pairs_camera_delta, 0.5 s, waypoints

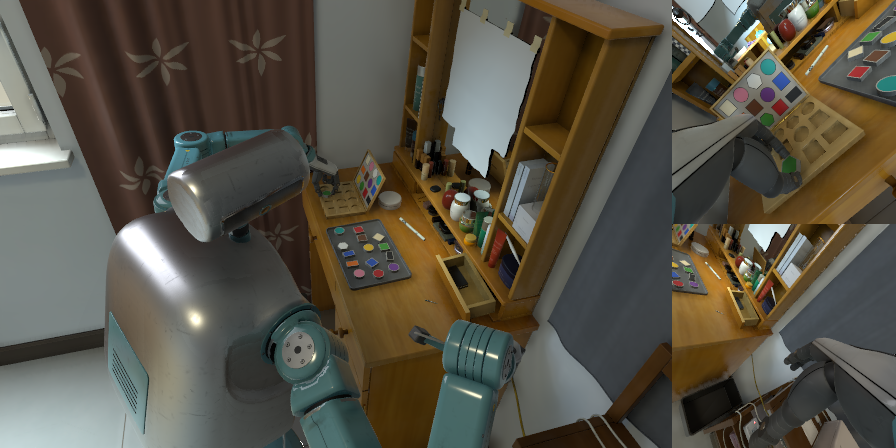R 239 254 716, 0 77 64, 76 -41 50, 96, tips 15 -12 123, 21 106 124, 4 106 125. L -31 -105 1454, -1 77 64, -97 14 -18, 14, tips 16 -27 124, 16 -69 126, 7 -45 63. Base. Camera 877, 0 -77 -64

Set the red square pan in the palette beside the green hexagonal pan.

R: position x=+0 y=+0 z=+0 | L: position x=+8 y=-7 z=-21 rotation rx=+0.0 ry=-0.4 rz=-0.4 grip=+5 thumb thumb_x=+0 thumb_y=+4 thumb_z=+0 index index_x=+0 index_y=-2 index_z=+0 middle middle_x=+0 middle_y=+1 middle_z=+6 | base forward=+0 left=+0 turn_left=+0.0
